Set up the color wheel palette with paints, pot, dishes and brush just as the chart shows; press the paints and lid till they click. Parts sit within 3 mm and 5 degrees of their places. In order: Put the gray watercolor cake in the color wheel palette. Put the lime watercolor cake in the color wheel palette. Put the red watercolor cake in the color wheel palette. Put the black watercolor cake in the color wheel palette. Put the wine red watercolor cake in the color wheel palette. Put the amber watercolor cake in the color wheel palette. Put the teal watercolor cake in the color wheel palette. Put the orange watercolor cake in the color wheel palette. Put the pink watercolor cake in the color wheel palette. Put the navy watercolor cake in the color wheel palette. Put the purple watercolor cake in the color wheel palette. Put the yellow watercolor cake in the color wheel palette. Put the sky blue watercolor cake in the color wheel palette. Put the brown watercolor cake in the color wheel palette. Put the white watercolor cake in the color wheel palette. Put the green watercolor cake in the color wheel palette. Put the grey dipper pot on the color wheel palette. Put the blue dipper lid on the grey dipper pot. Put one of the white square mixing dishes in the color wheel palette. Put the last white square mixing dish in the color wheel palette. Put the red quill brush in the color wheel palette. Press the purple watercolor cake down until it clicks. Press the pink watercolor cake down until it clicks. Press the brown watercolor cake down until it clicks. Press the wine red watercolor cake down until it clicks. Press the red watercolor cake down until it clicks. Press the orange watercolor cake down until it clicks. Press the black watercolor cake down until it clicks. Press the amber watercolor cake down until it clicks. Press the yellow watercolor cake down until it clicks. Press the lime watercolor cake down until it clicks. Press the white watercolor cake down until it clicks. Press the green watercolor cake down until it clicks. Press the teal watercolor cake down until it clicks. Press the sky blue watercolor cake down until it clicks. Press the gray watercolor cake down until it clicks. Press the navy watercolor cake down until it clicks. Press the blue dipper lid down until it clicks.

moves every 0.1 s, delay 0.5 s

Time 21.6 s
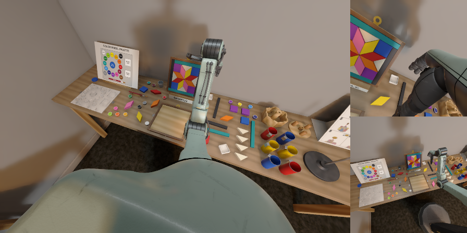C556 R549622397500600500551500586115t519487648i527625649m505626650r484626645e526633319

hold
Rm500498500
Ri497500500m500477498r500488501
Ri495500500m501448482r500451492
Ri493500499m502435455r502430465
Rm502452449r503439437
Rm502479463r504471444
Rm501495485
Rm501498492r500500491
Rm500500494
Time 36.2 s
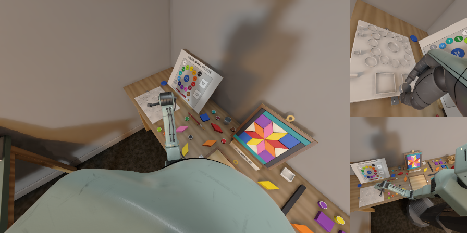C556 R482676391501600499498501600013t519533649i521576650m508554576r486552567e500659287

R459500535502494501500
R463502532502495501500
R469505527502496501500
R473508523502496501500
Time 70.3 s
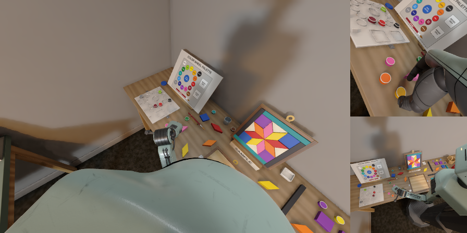C556 R498683338500600500542500591027t520525649i520588650m508552589r487549579e510669237

R501517501t500505500i500494500
R501515500
R501509499t499504500i500494500
R500504500t499504500i500494500
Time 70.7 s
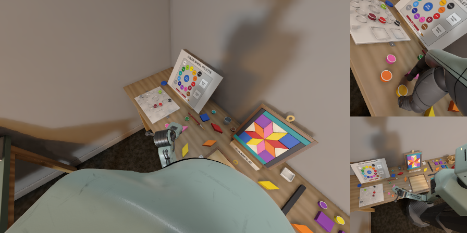C556 R498685338500600500542500591027t520525649i520588650m508552589r487549579e510669236

Ri501494500
Rt500504500i501493500
Rt500504500i501493500
Rt501503499i501495498
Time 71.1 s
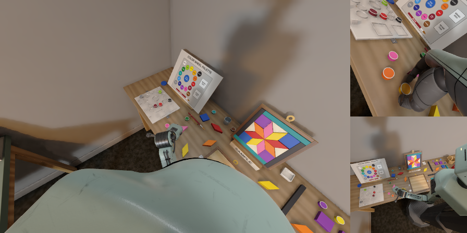C556 R499690338500600500542500591020t520529649i520583650m508552589r487549579e511669233

Rt501508498i501490497m500500497r500500498
R500500499t501514496i502485495m500499496r500500496
R500492500t501516496i502485496
R500483502i502485496m500500496r500500497
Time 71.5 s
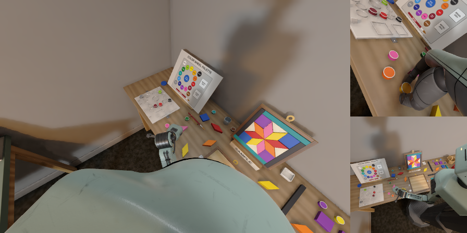C556 R499690338500600500542500591015t519532649i520579651m508552590r487549579e511669233

R498475511m500500496r500500497
R496473522m500500496r500500497
R493477538m500500496r500500497
R490484552m500500496r500501497
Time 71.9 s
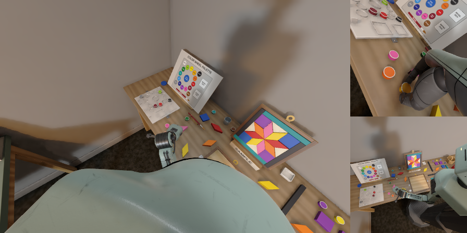C556 R499690338500600500542500591013t519533648i521576650m508552587r487549576e511669233

R489491561
R489497564m500500497r500501497
R488499565
R488499565m500501498r500501498
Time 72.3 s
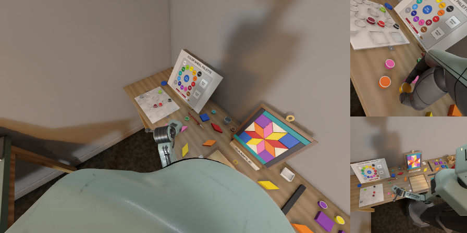C556 R498681343500600500542500591012t519533648i521576650m508552583r487549573e508669243

R488500564
R488500563m500502499r499502499
R489500559
R490501556
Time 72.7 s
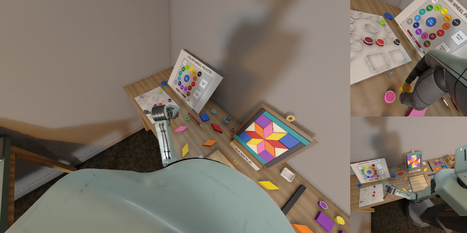C556 R494677368500600499542501591012t519533648i521576650m508552578r487550570e502666269

R491504552
R492508546
R493513538
R494518526
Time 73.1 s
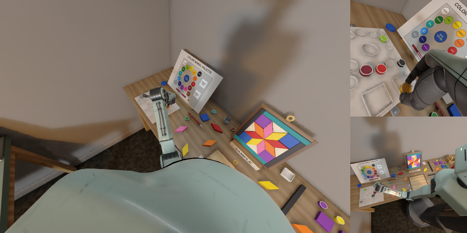C556 R488676400500600498542502591013t519533648i521576650m508554576r486551568e496653297

R496520515
R498516506
R500509501
R500505499
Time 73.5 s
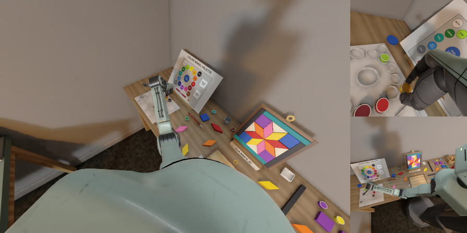C556 R484679421500600498542502591013t519533648i521576650m508554576r486552568e493641313

hold
hold
hold
R500502500t501510498i501490497
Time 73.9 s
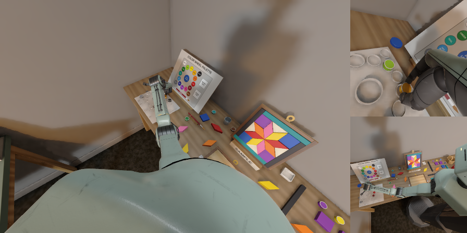C556 R483686427500600499542501591013t519533648i521576650m508554576r486552568e493639315

R500504500t500502500i500498500
Rt500499500i500501500
hold
Rt500499500i500501500
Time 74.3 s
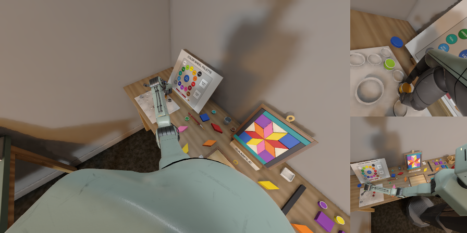C556 R483686427500600500542500591013t519533648i521576650m508554576r486552568e493639315

Rt500499500
R500493499t500496500i499503500
R501485498500501500500t500492500i499509499m500498504r500498504
R507479492500502500500t500492500m500499504r501497508
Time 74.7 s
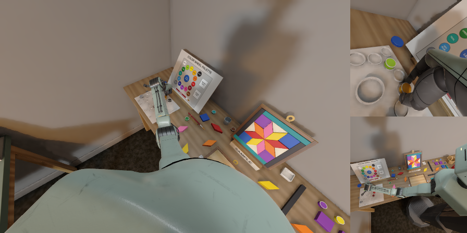C556 R483687428500600500542500591016t519531649i520578651m508554576r486552568e493639315

R515479483500504500500t501496500m500499508r501497508
R526483472500507500500t501500500m500500507r500499507
R534489463499509500500m499500507r500499505
R541495458499510500500t500501500m499500505r500500503
